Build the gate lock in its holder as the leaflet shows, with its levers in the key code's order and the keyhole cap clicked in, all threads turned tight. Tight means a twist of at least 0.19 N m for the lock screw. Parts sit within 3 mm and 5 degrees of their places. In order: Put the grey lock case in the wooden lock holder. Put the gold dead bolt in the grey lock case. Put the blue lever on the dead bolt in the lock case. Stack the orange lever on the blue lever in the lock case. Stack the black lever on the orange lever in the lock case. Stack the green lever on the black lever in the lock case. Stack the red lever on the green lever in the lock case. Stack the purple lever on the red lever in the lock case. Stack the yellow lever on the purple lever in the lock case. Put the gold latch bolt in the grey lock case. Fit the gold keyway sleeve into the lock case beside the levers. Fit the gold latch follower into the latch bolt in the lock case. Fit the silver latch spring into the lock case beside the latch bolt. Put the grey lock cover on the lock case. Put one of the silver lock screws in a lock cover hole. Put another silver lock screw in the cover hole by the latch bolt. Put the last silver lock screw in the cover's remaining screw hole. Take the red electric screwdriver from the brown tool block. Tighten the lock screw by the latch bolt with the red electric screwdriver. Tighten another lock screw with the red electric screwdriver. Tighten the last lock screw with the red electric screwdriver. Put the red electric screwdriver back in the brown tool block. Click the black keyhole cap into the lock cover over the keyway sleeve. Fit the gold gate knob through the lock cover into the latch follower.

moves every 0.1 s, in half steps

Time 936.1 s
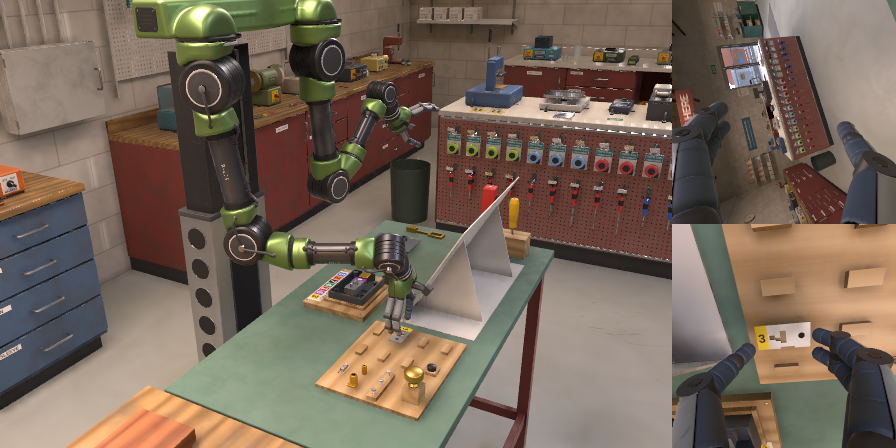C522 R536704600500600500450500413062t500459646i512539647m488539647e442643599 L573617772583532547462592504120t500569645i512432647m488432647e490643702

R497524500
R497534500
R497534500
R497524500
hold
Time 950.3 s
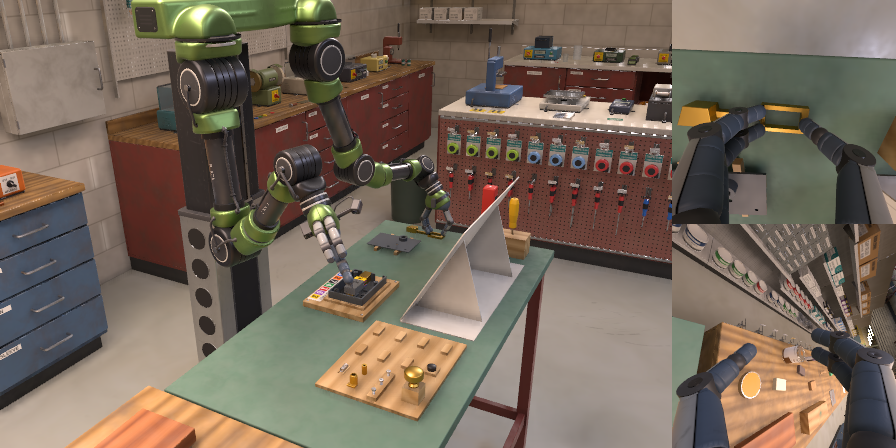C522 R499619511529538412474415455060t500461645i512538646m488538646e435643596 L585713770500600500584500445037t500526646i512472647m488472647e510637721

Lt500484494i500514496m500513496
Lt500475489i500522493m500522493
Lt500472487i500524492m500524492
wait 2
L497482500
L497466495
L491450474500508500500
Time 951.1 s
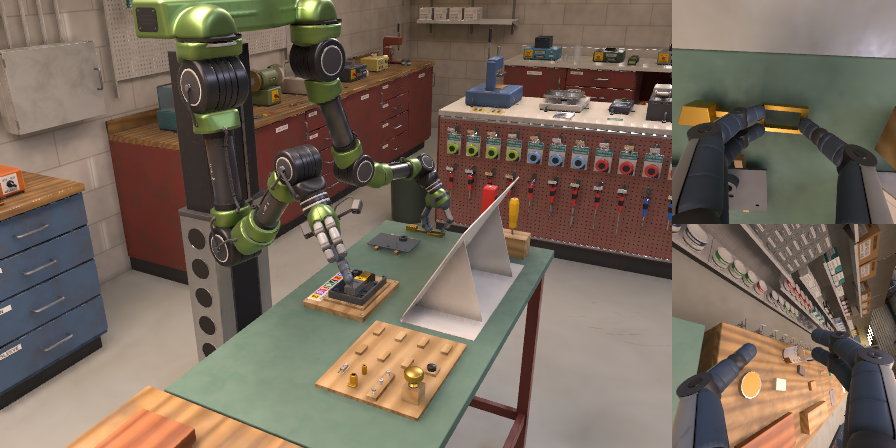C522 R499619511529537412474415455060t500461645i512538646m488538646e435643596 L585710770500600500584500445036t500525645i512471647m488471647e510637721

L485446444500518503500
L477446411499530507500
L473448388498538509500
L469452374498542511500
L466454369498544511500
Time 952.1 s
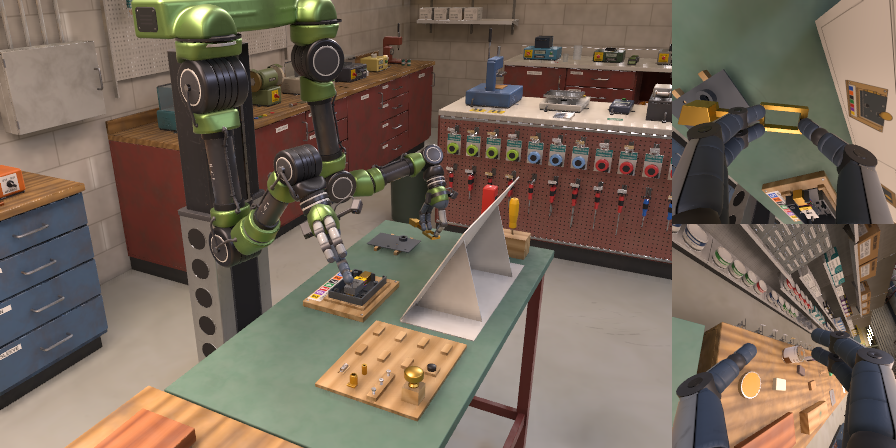C522 R499619511529537412474415455060t500461645i512538646m488538646e435643596 L573693723489599503542507410036t500525645i512471647m488471647e495643702

L452470367499548507500
L446474367499548507500
L442476369499548507500
L438480371499548504500
L434484373497548503500
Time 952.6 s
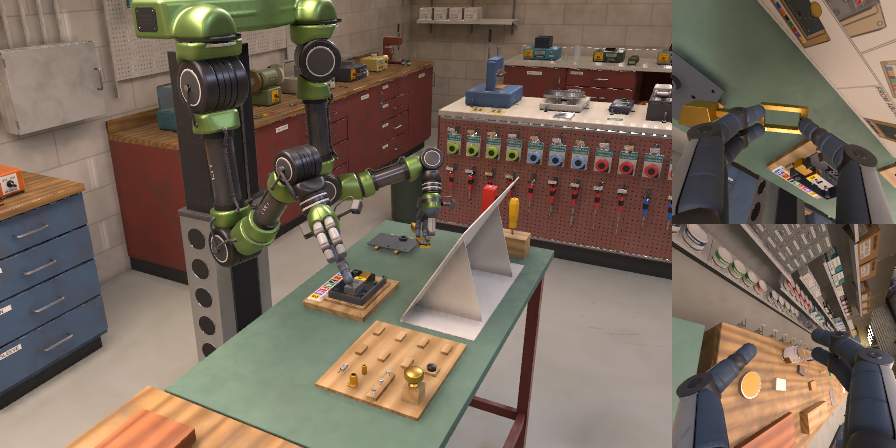C522 R499619511529538412474415455060t500461645i512538646m488538646e435643596 L563688696487599507510508401036t500525645i512471647m488471647e485644697

L425490376497546503500
L420494379497544500500
L412500385496544499500
L405504390494542498500
L398508398493540496500
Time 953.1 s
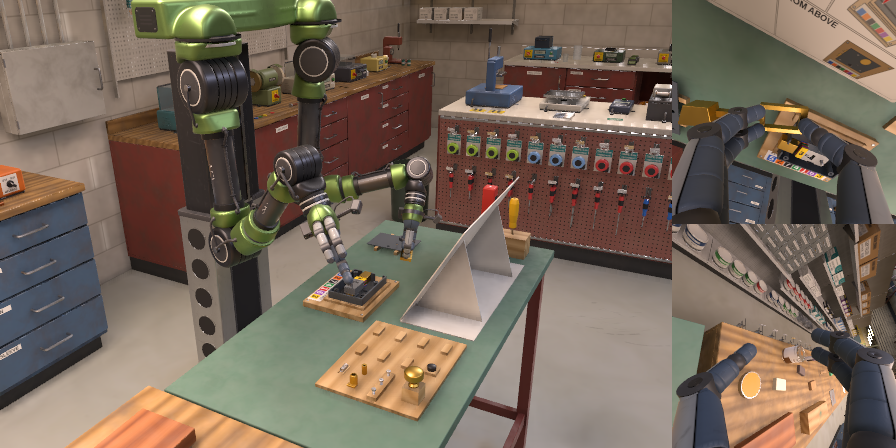C522 R499619511529538412474415455060t500461645i512538646m488538646e435643596 L546687672490599509479507403036t500525645i512471647m488471647e472643698

L392510405491538495500
L385516413490536494500
L381518420487532491500
L379522426487530491500
L384524435487526491500
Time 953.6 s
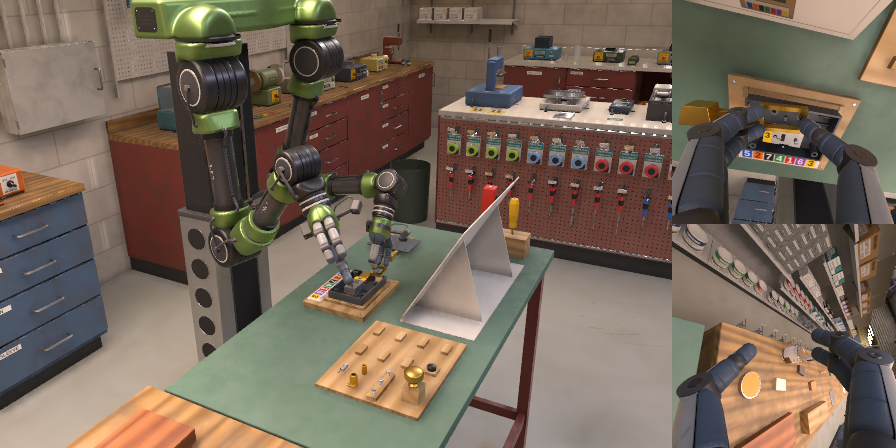C522 R499619511529538412474415455060t500461645i512538646m488538646e435643596 L523691655497600504456502410036t500525645i512471647m488471647e459639711

L409532452489520491500
L440540471492514493500
L469538486
L487528494
L495518496
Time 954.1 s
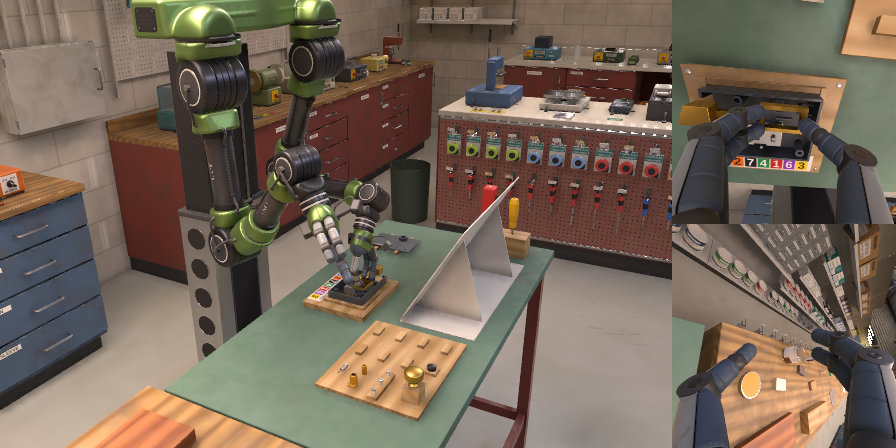C522 R499619511529538412474415455060t500461645i512538646m488538646e435643596 L513698649500600500449500414036t500525645i512471647m488471647e457636721

L497512500
L497508500
hold
L499500502
hold
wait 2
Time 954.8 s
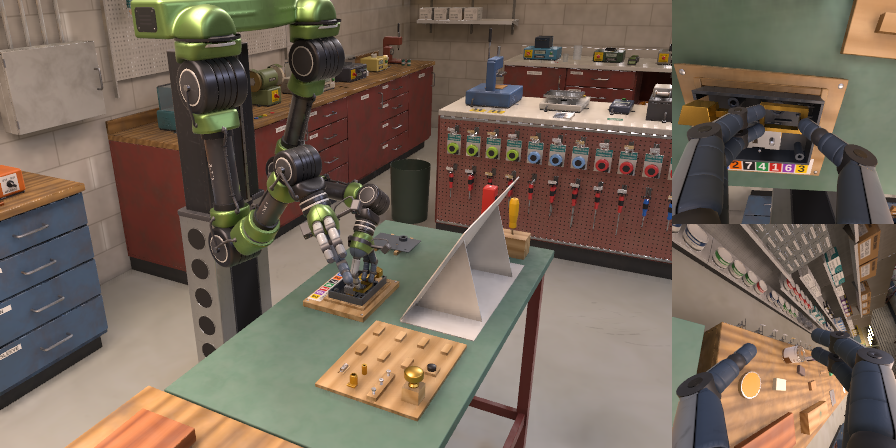C522 R499619511529538412474415455060t500461645i512538646m488538646e435643596 L513699649500600500449500414036t500525645i512471647m488471647e457636721

hold
hold
hold
L500498503
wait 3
L496500502501500498500
L495500503503500497500
L495502503
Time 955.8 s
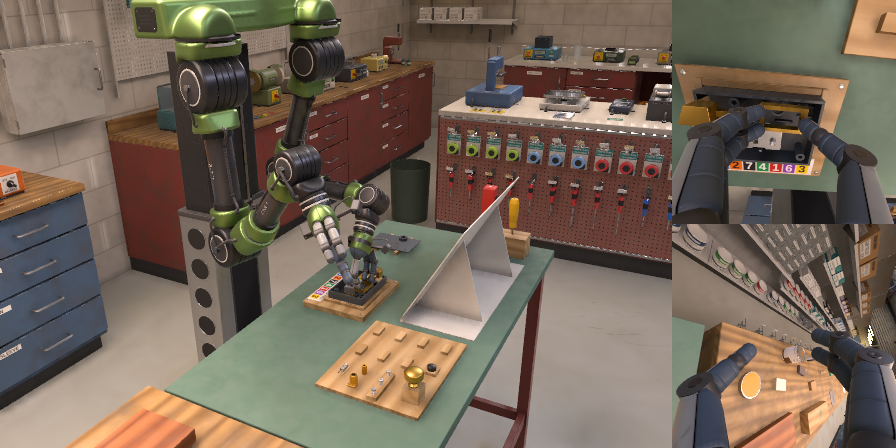C522 R499619511529538412474415455060t500461645i512538646m488538646e435643596 L513699649501600500449500414036t500525645i512471647m488471647e457636721

L496506502
L497510503
L499512502
L500510503
L500508503
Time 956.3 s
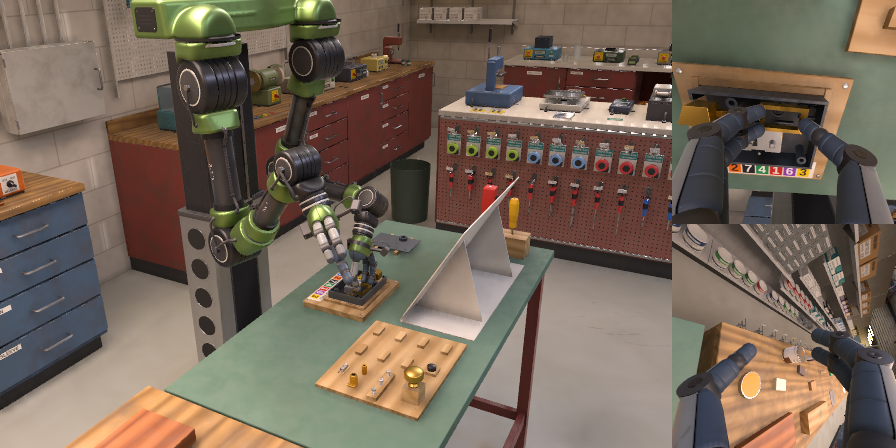C522 R499619511529538412474415455060t500461645i512538646m488538646e435643596 L513702650501600501449501414036t500525645i512471647m488471647e457636721

L502508504
L502508507
L503508508501498498500
L505506510
L503506508
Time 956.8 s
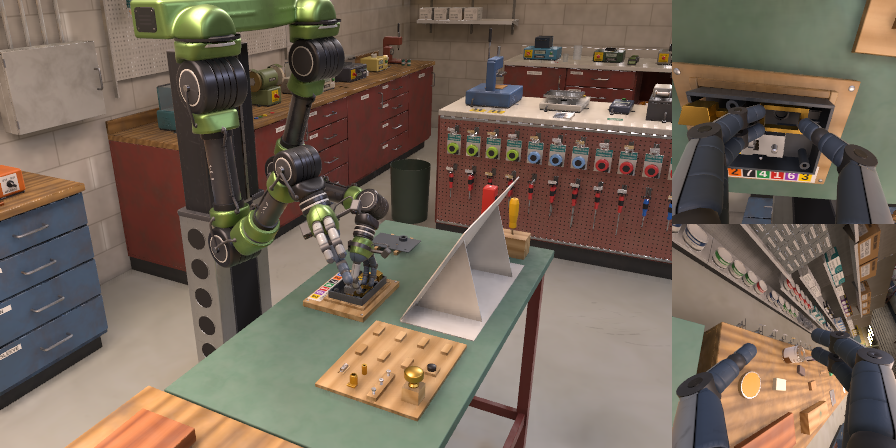C522 R499619511529538412474415455060t500461645i512538646m488538646e435643596 L514704651501600501450501413036t500525645i512471647m488471647e456636721

L500506506
L499508504
L499508502
L499506502
hold
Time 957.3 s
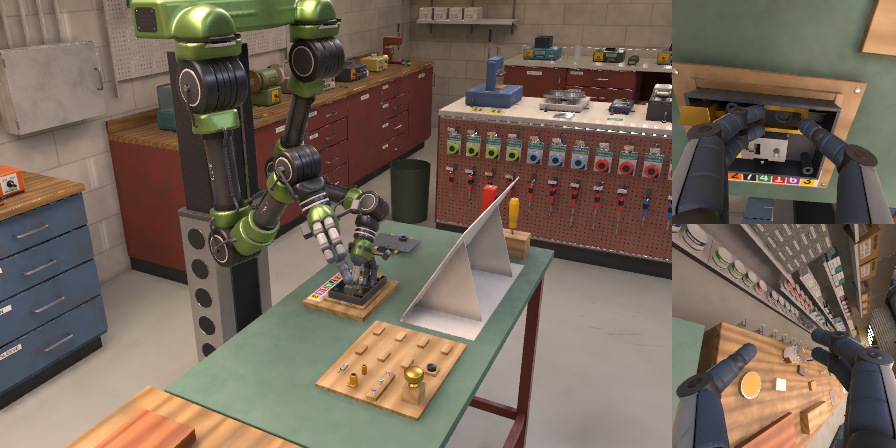C522 R499619511529538412474415455060t500461645i512538646m488538646e435643596 L514705651501600501450502413036t500525645i512471647m488471647e456636720

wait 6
L497498500
L497500500
L497504500
L499506502
L499506502
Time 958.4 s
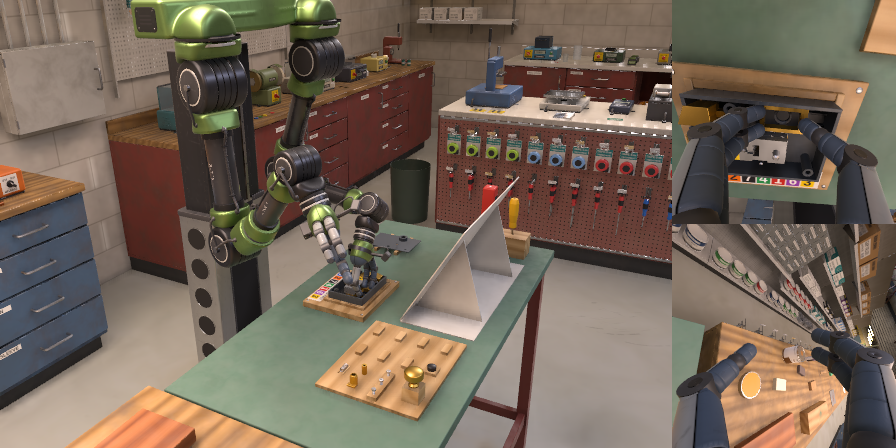C522 R499619511529538412474415455060t500461645i512538646m488538646e435643596 L514706651501600501450502413036t500525645i512471647m488471647e456636720

L500504503
L500504503
hold
L500502503
hold
hold
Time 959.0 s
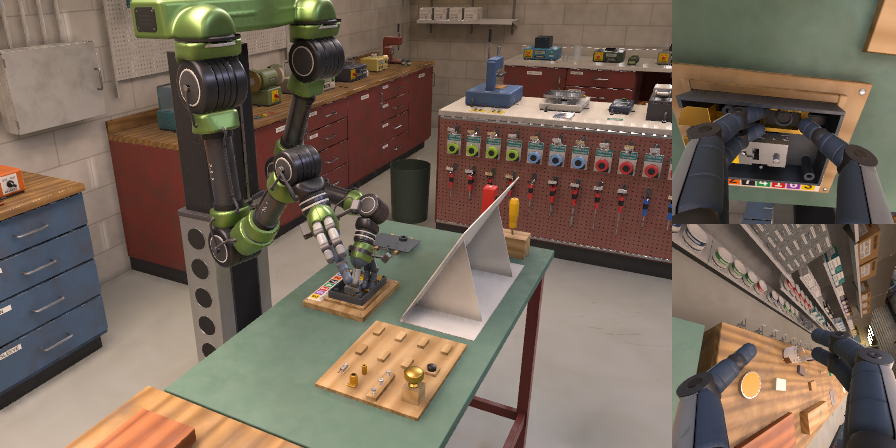C522 R499619511529538412474415455060t500461645i512538646m488538646e435643596 L514707651502600501450502413036t500525645i512472647m488471647e456636720

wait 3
Lt500475490i500522493m500522493
Lt500486495i500514496m500514496
L499492504t500499500i500504499m500504499
L499474504t500504501i500500499m500501500
L499458502t500504501
L499450502
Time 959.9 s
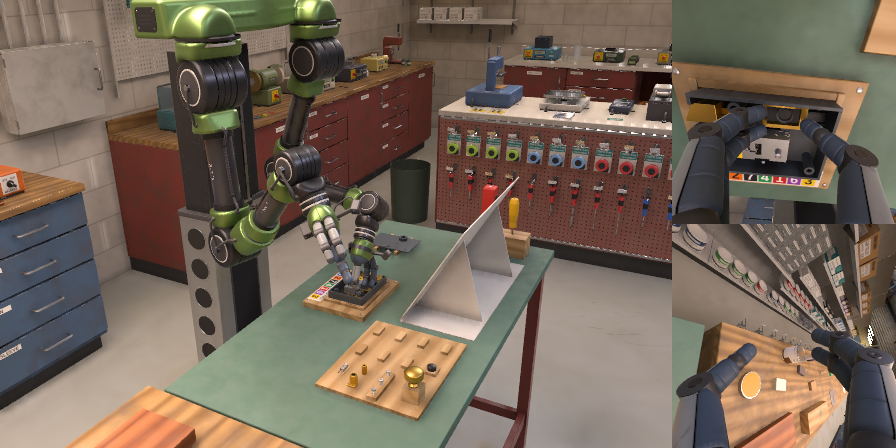C522 R499619511529538412474415455060t500461645i512538646m488538646e435643596 L514704652502600501450502413038t500528646i512473646m488473647e456636720

L497458500t500502500m500499500
L499472502
hold
hold
hold
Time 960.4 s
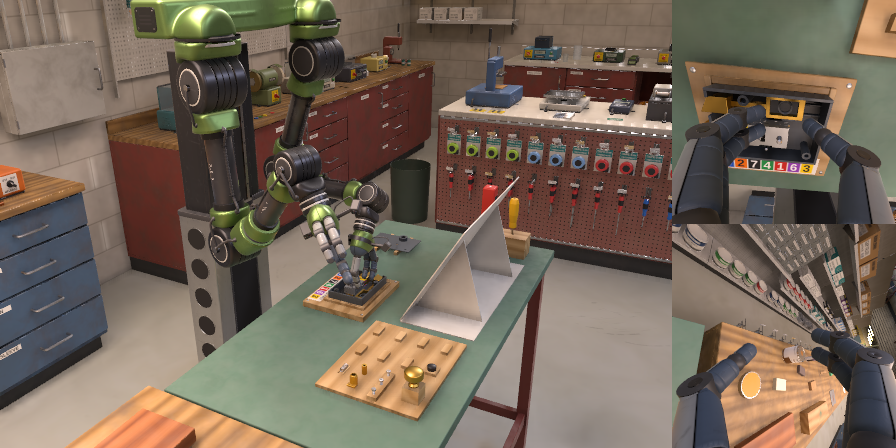C522 R499619511529538412474415455060t500461645i512538646m488538646e435643596 L514699652502600501450502413040t500529646i512472646m488472647e455636721

hold
L500496482500498500500t500495500i500508501m500505500
L502492459500496500500i500510501
L505486425501494498500t500495500i500505500m500505500
L506482396501490498500t500495500i500505500m500505500
L506482375500488497500t500495500m500505500
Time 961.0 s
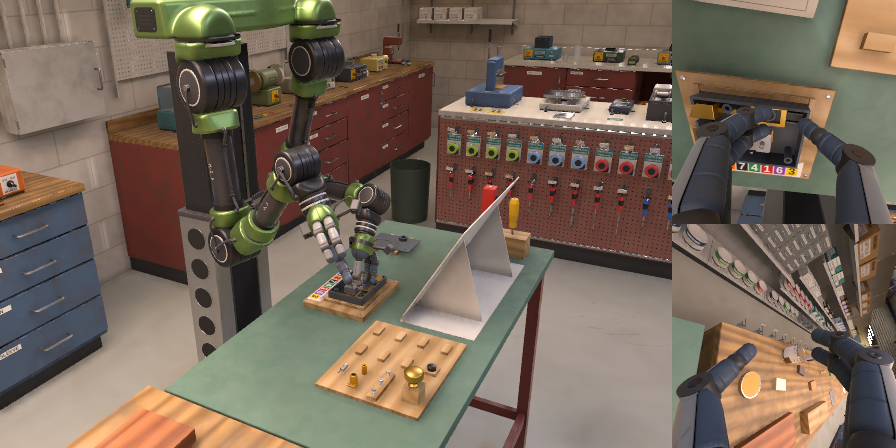C522 R499619511529538412474415455060t500461645i512538646m488538646e435643596 L515697642502600502453503412028t500524646i512479647m488478647e464638720

L502484361498486499500t500498499i500503499m500502499
L498490357497484500500t500495498i500506498m500504498
L495494354497484500500t500498500i500502500m500501500
L491498356496484499500t500496499i500503499m500503499
L488502356496484499500t500494498i500504499m500505499
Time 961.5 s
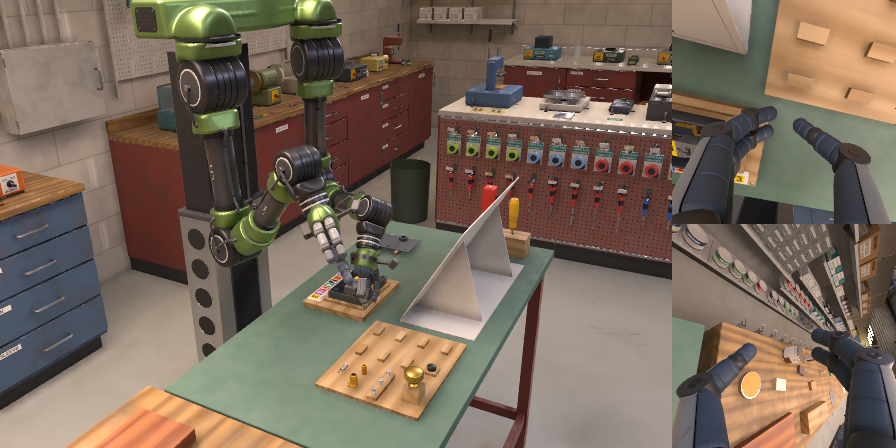C522 R499619511529538412474415455060t500461645i512538646m488538646e435643596 L515696613503600502463503407018t500518645i512484646m488482646e481643705

L486506358494482500500t500501501i500498501m500500501
L488506356496482502500i500497501
L488504356496482502500
L491502356496484502500
L492500357497484503500
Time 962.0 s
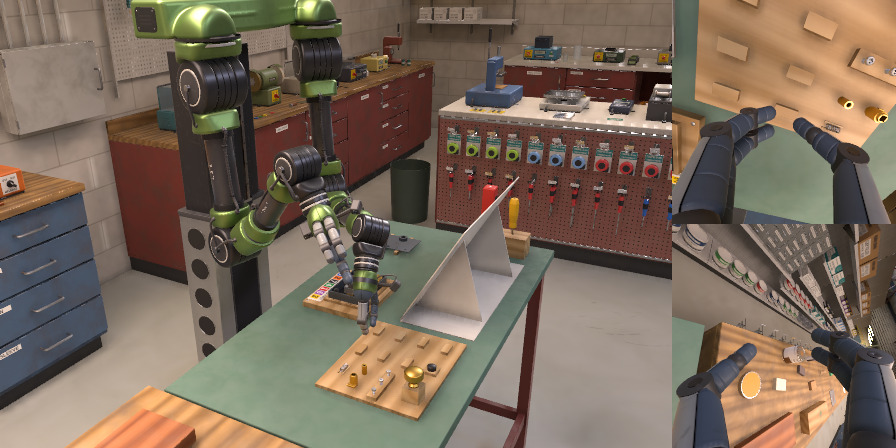C522 R499619511529538412474415455060t500461645i512538646m488538646e435643596 L513697583502600501474502403019t500519646i512483647m488482647e490642682

L494500364497484503500
L496512395497488503500
L497524431499492502500
L499528467497496500500
L499522489
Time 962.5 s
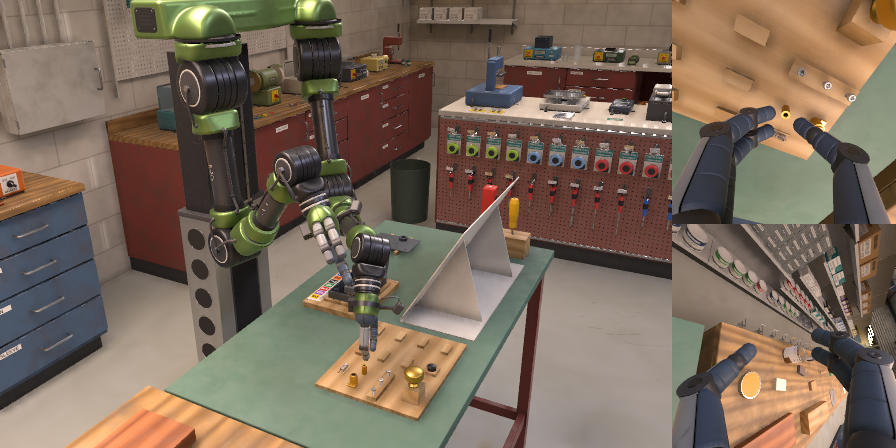C522 R499619510529538412474415455060t500461645i512538646m488538646e435643596 L512700563500600501482501402020t500519646i512482647m488482647e494637663

L500516500
L500512503
L500508503
hold
hold
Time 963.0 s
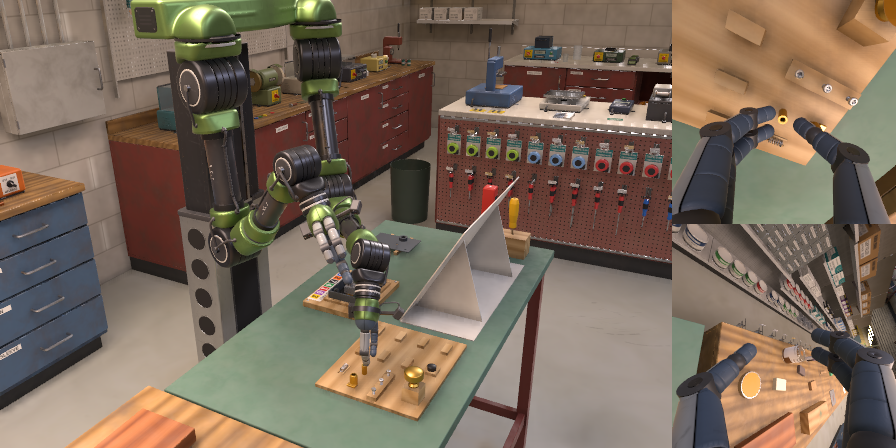C522 R499619511529538412474415455060t500461645i512538646m488538646e435643596 L513703562500600500482500402020t500519646i512482647m488482647e494637663

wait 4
L499498504
hold
hold
hold
L499510504
L496524505
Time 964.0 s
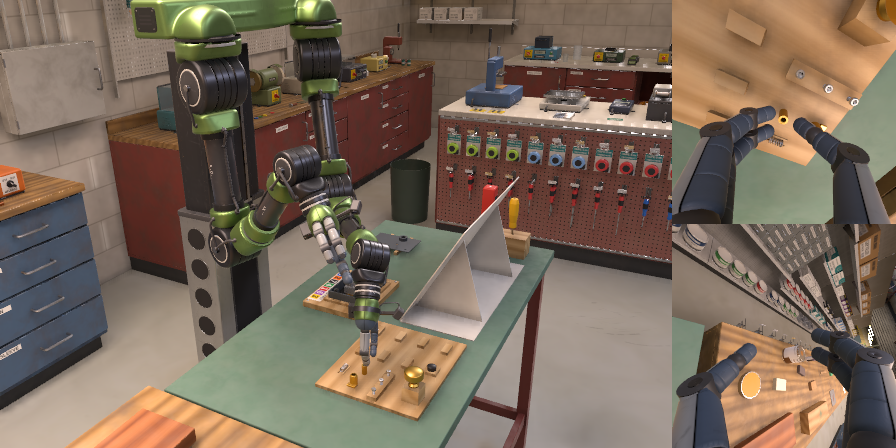C522 R499619511529538412474415455060t500461645i512538646m488538646e435643596 L513703562500600500482500402020t500519646i512482647m488482647e494637663

L496534505
L497534503
L499524504
hold
hold
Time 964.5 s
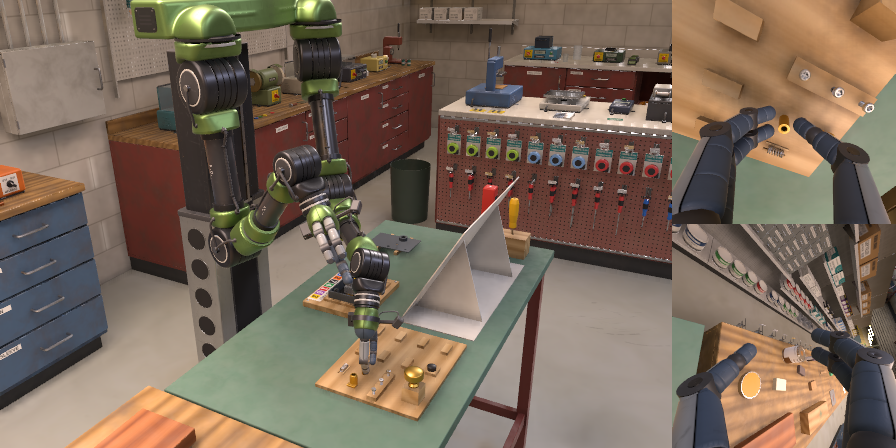C522 R499619511529538412474415455060t500461645i512538646m488538646e435643596 L512709563500600500482500402020t500519646i512482647m488482647e494637662

hold
hold
L499498502t500498500m500502500
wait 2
Lt500498500m500502500
hold
Lt500498500
Lt500498500m500502500
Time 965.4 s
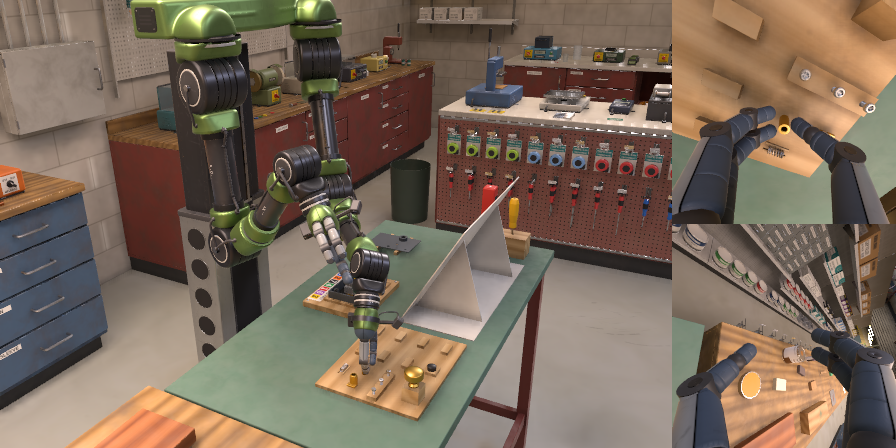C522 R499619511529538412474415455060t500461645i512538646m488538646e435643596 L512709563500600500482500402015t500516646i512482647m488485647e494637662

Lt500498500
Lt500498500
Lt500498500m500502500
Lt500498500
hold
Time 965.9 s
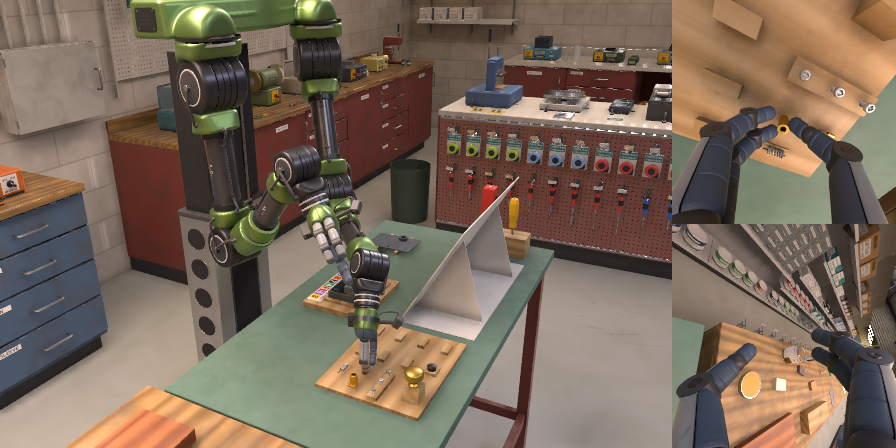C522 R499619511529538412474415455060t500461645i512538646m488538646e435643596 L512709563500600500482500402012t500513646i512482647m488487647e494637662

Lm500502500
Lt500498499
hold
Lt500497499m500502500
hold
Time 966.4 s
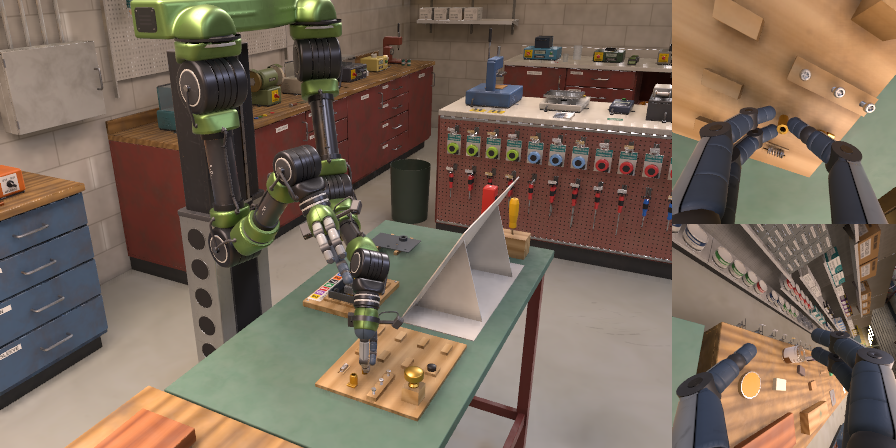C522 R499619511529538412474415455060t500461645i512538646m488538646e435643596 L512709563500600500482500402010t500512645i512482647m488487647e494637662

Lm500503499
Lm500504499
hold
hold
hold
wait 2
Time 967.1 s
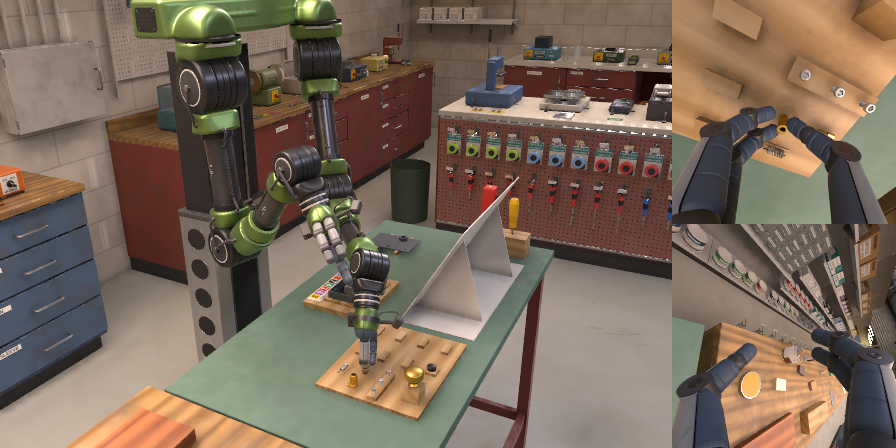C522 R499619511529538412474415455060t500461645i512538646m488538646e435643596 L512709563500600500482500402009t500512645i512482647m488488648e494637662

L500482503
L499464507
L498454533499506502500
L493454563499514502500
L492458597496524502500
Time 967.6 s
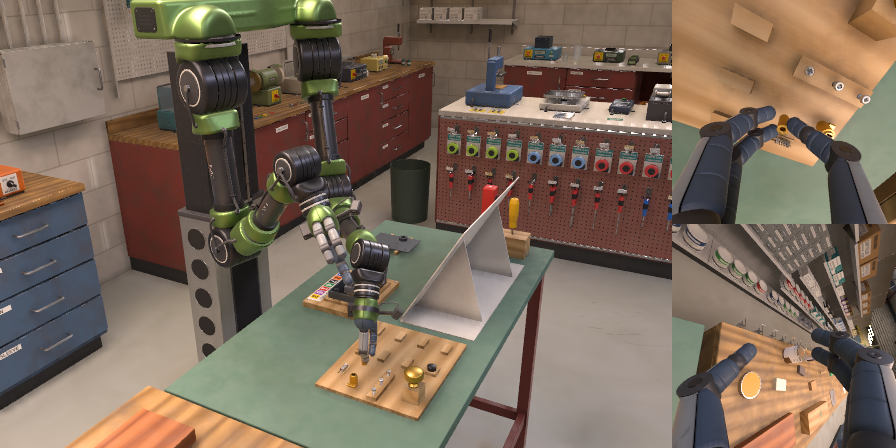C522 R499619510529538412474415455060t500461645i512538646m488538646e435643596 L512703566500600499480499402009t500512645i512482647m488488648e493639667

L490464621496530502500
L488466635496532502500
L485468641497530500500
L484470643499530502500
L484472643500528500500
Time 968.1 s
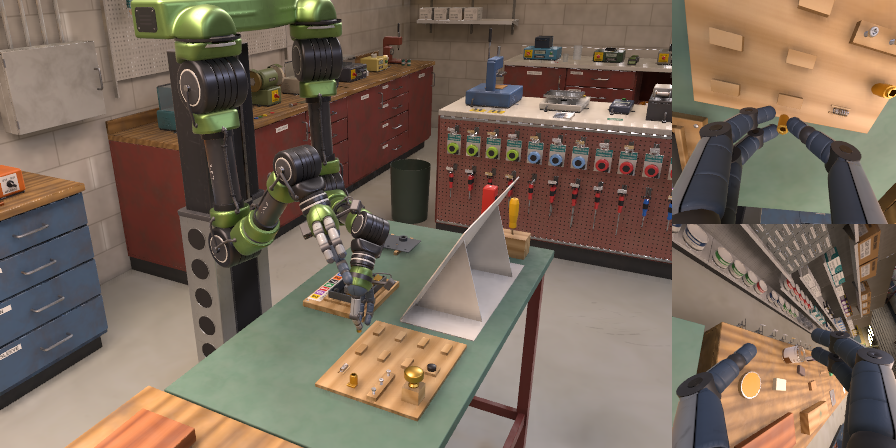C522 R499619511529538412474415455060t500461645i512538646m488538646e435643596 L509696592499600496460496408009t500512645i512482647m488488648e487644691

L484474643502526501500
L483478644503524500500
L483482644503524500500
L483486644504524498500
L483490644504524498500
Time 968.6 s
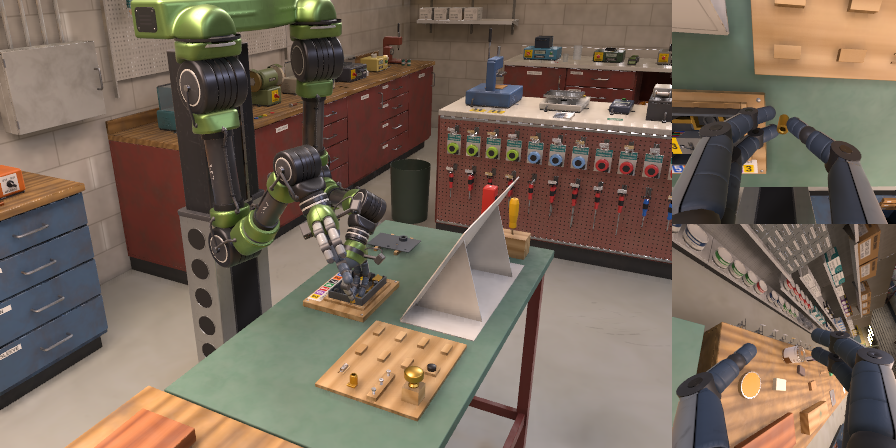C522 R499619511529538412474415455060t500461645i512538646m488538646e435643596 L506692621499600497445497417009t500512645i512482647m488488648e476642713

L483494644504526498500
L485500644504526498500
L488508644504526498500
L489514642504528498500
L489520634501526498500
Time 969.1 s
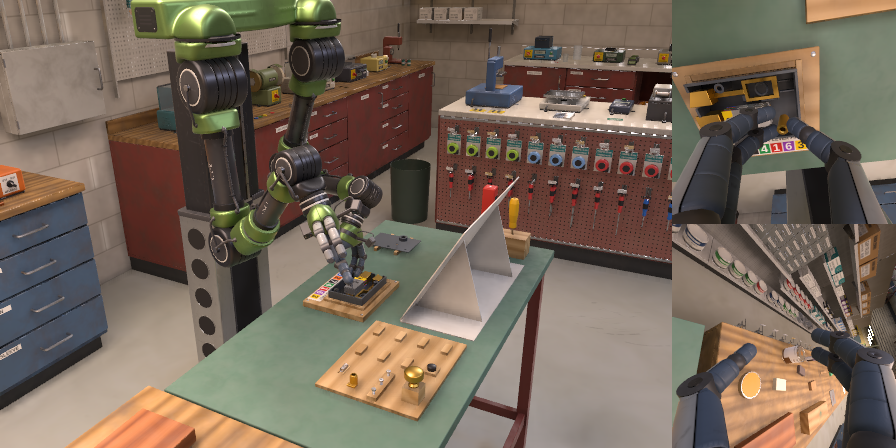C522 R499619511529538412474415455060t500461645i512538646m488538646e435643596 L504692651500600499430499428009t500512645i512482647m488488648e457635726

L490530603501522498500
L492540567
L497538534503508500500
L500530516
L500520506
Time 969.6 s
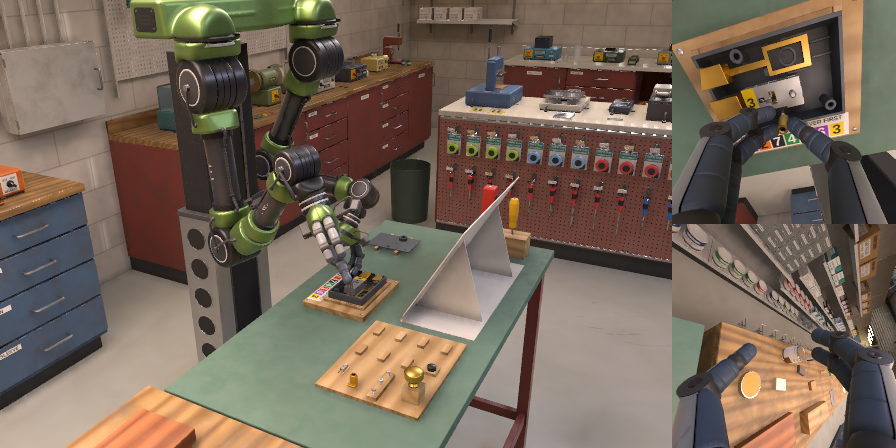C522 R499619511529538412474415455060t500461645i512538646m488538646e435643596 L503699664500600499423500436009t500512645i512482647m488488648e445631723

L500514503
hold
L499504502
hold
hold
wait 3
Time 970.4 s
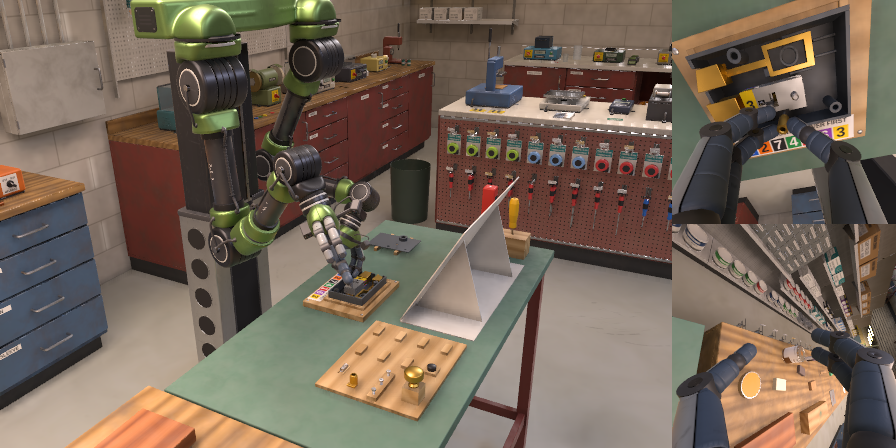C522 R499619511529538412474415455060t500461645i512538646m488538646e435643596 L503701665500600500423500436009t500512645i512482647m488488648e445631723

hold
hold
L498500499
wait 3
L497500500503500500500
L497500497508500499500
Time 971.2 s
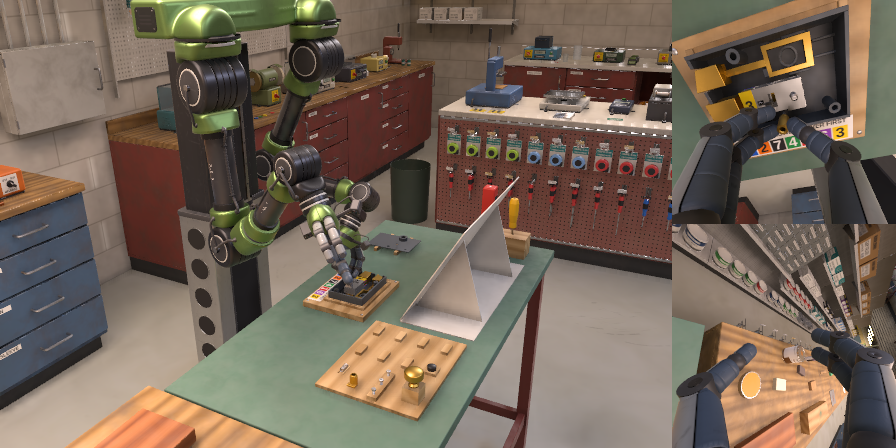C522 R499619511529538412474415455060t500461645i512538646m488538646e435643596 L503701664500600501423501436009t500512645i512482647m488488648e446631723

L497500497511500499500
L498500496513500501500
hold
L498500499
L497502500
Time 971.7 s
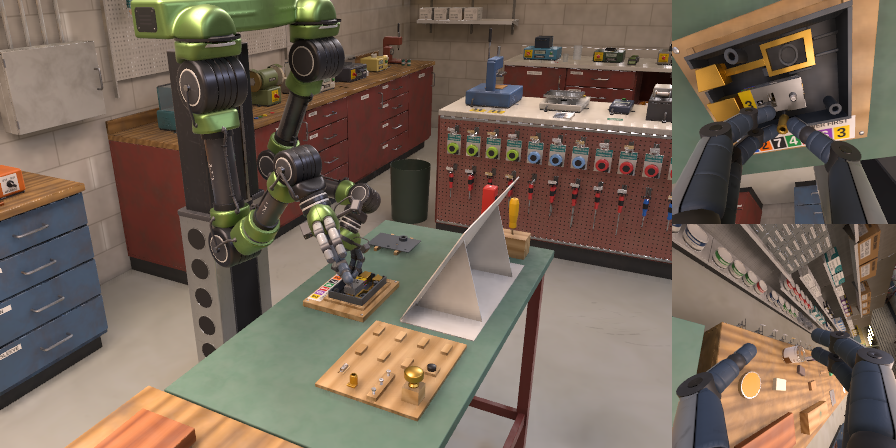C522 R499619511529538412474415455060t500461645i512538646m488538646e435643596 L503701664500600507423505436009t500512645i512482647m488488648e450632725

L497506500
L499512502
L499516502
hold
L499508502
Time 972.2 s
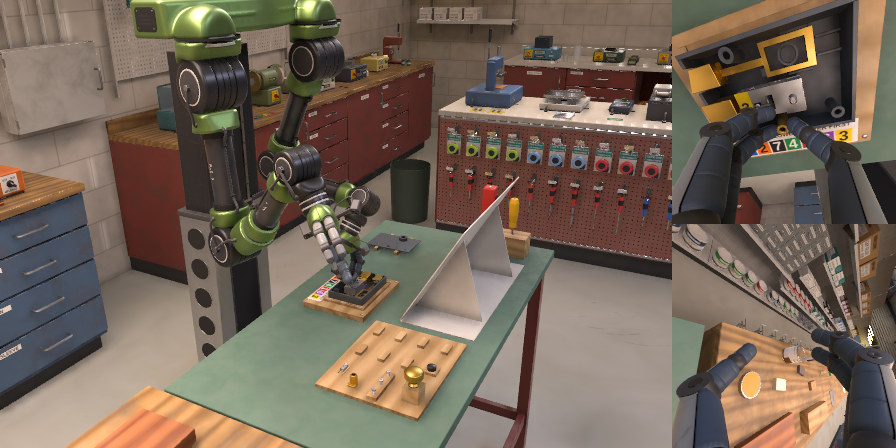C522 R499619511529538412474415455060t500461645i512538646m488538646e435643596 L502703664500600507423505436009t500512645i512482647m488488648e450633725

hold
hold
hold
L499490502
L499484502
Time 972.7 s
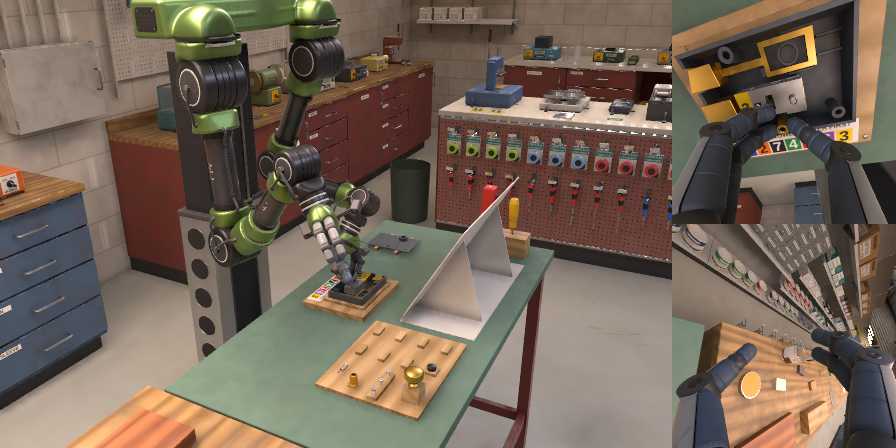C522 R499619511529538412474415455060t500461645i512538646m488538646e435643596 L502703664500600507423505436009t500512645i512482647m488488648e450633725

L500482500502500504500
L500488500502500510500
L502494501502500513500
L502498501504500514500
hold
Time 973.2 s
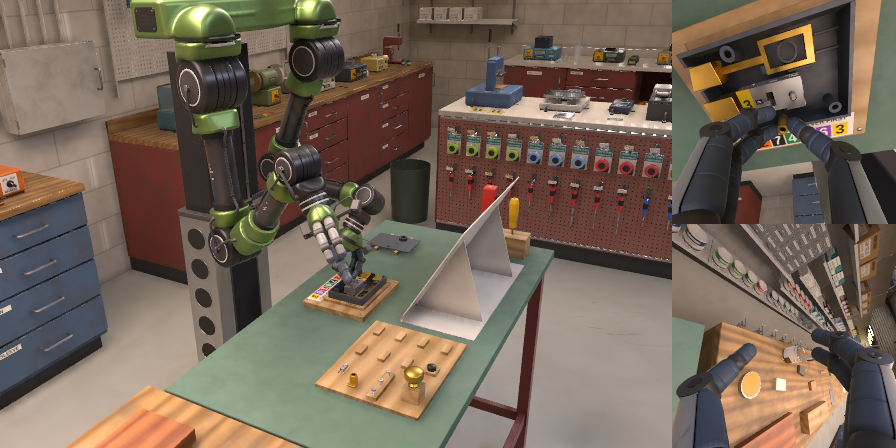C522 R499619511529538412474415455060t500461645i512538646m488538646e435643596 L503701664493599509423500436009t500512645i512482647m488488648e451634722

hold
hold
hold
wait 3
L499500502500500497500
L499500502498500493500
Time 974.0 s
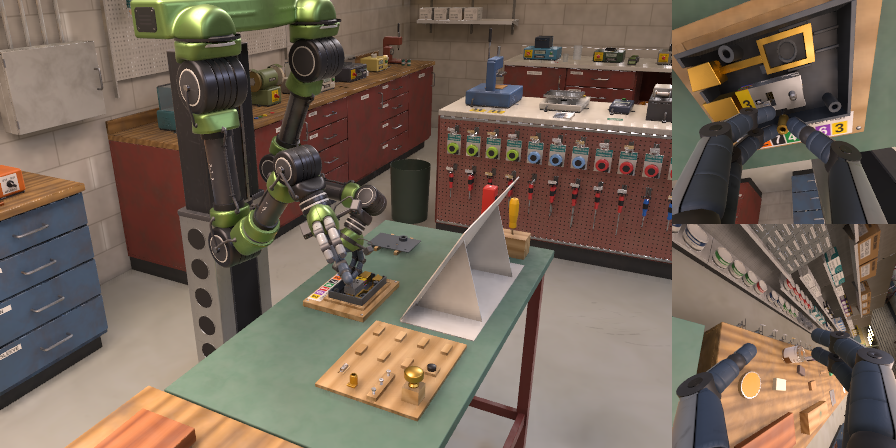C522 R499619511529538412474415455060t500461645i512538646m488538646e435643596 L503701664492599509423500436009t500512645i512482647m488488648e452634721

L497498503497500492500
L497498503495500490500
hold
L499500502
L500504500
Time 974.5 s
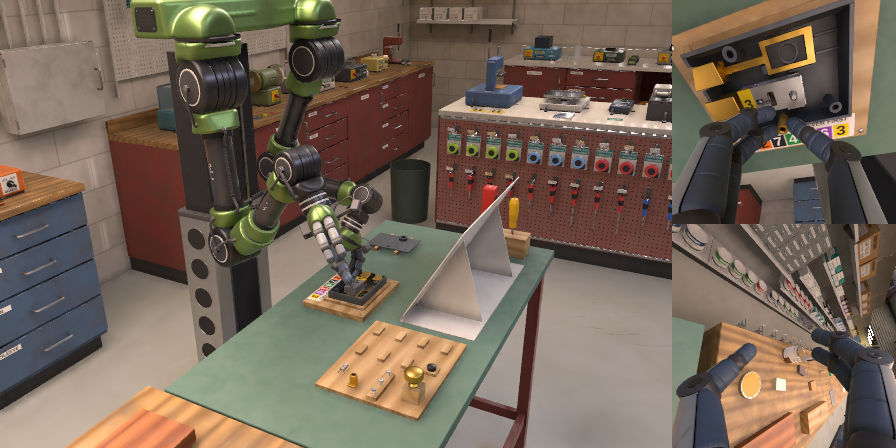C522 R499619511529538412474415455060t500461645i512538646m488538646e435643596 L503701664497600507423502436009t500512645i512482647m488488648e450633723

L500508500
L500512500
L499514502
L499510502
hold
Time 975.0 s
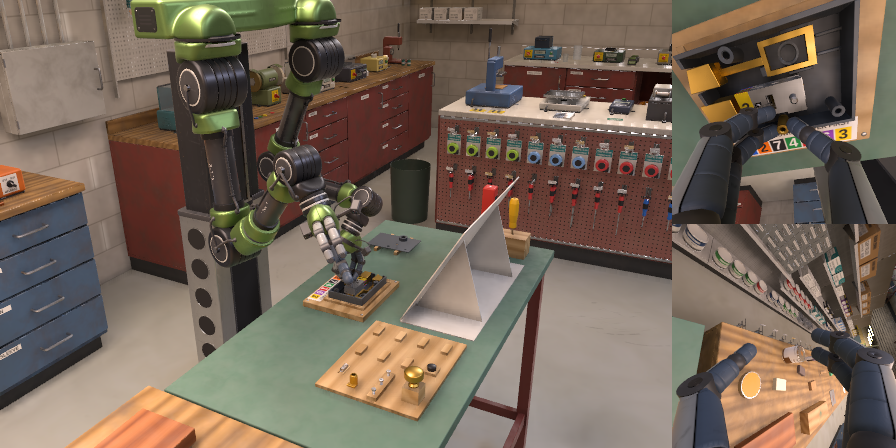C522 R499619511529538412474415455060t500461645i512538646m488538646e435643596 L503703664497600507423502436009t500512645i512482647m488488648e450633723

hold
hold
hold
Lt500502500m500498500
hold
hold
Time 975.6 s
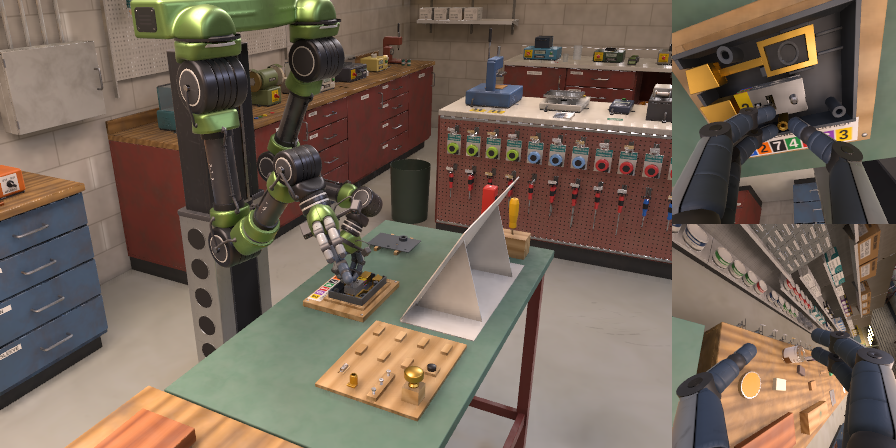C522 R499619511529538412474415455060t500461645i512538646m488538646e435643596 L503704664497600507423502436012t500513645i512482646m488486648e450633723

Lt500502500m500498500
hold
Lt500502500m500498500
Lt500502500m500498500
Lm500498500
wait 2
L499482502
L499464502
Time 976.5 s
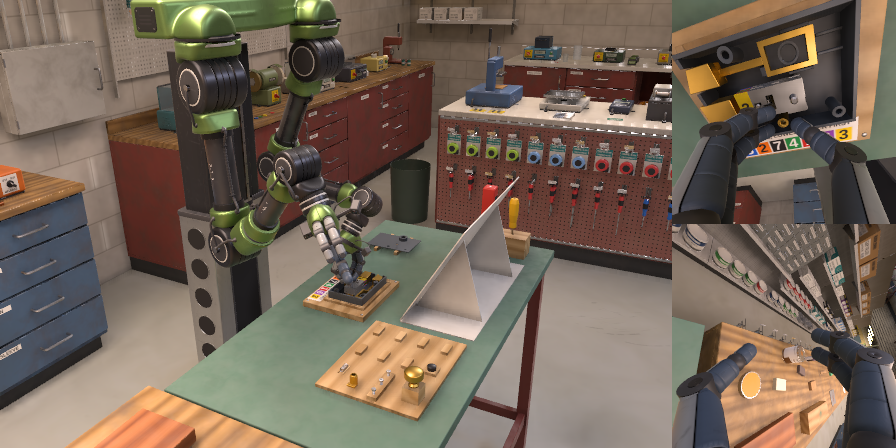C522 R499619511529538412474415455060t500461645i512538646m488538646e435643596 L503703664497600507423502436017t500516645i512482647m488483648e450633723

L499452502
L499452502t500501500m500499500
L499466502
L499480502m500498500
hold
